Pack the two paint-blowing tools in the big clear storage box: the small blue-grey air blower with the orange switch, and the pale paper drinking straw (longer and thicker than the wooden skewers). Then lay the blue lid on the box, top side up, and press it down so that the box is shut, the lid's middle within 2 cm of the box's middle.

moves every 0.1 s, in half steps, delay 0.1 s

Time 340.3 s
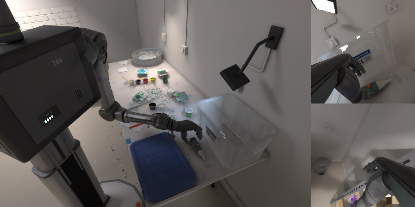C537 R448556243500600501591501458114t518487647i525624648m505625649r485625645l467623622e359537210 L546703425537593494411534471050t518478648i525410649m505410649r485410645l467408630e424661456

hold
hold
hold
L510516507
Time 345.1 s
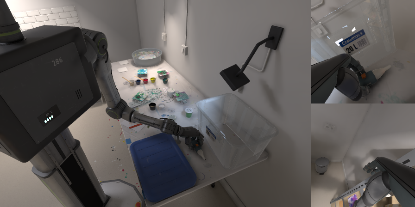C537 R448556243500600501591501458114t518487647i525624648m505625649r485625645l467623622e359537210 L551721429527596494407524471035t517470648i525417649m505417649r485418645l467420630e434661459

L501500501
L501500501500500503500
hold
Lm500499500
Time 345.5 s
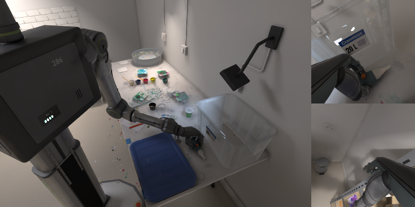C537 R448556243500600501591501458114t518487647i525624648m505625649r485625645l467623622e359537210 L551721429526596493407523472035t518470648i525417649m505417649r485418645l467420630e434661459

hold
Lt500498499m499500500
Lt501493498i500504499m500502499r500501500
Lt501487497i500508498m500504499r500502500
Lt502480495i500511497m500505499r500503499
L499498501t502479494i500512497m500505499l500501499
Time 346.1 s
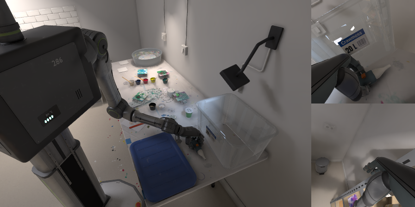C537 R448556243500600501591501458114t518487647i525624648m505625649r485625645l467623622e359537210 L551721429525597493407522472033t518468647i525418649m505418648r485419645l467420630e435661459

L492484500i500513497m500505499r501503499l501502499
L484468499t501479494
L479450496
L476442496r500502500
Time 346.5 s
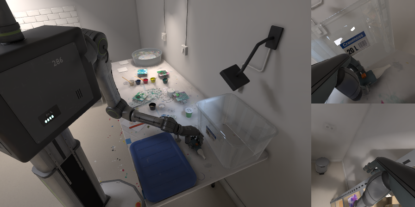C537 R448556243500600501591501458114t518487647i525624648m505625649r485625645l467623622e359537210 L550718429525597493407522472031t519468648i525418649m505419649r485419644l467421629e433661459

L479448496t501476493i499514497m500506499
L483460497t502473491i499516496m500507498r500503499
L489476500t502470489i499517495r500504499l500501500
hold
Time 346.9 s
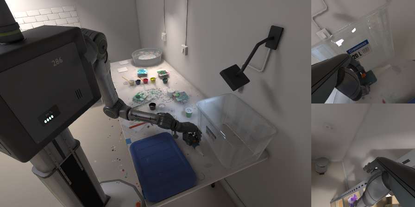C537 R448556243500600501591501458114t518487647i525624648m505625649r485625645l467623622e359537210 L546709428525597493407522472031t519468648i525418649m504419649r485420644l467421629e430661460

Lt502470490l499500500
Li500518495
hold
L500496500l501501500
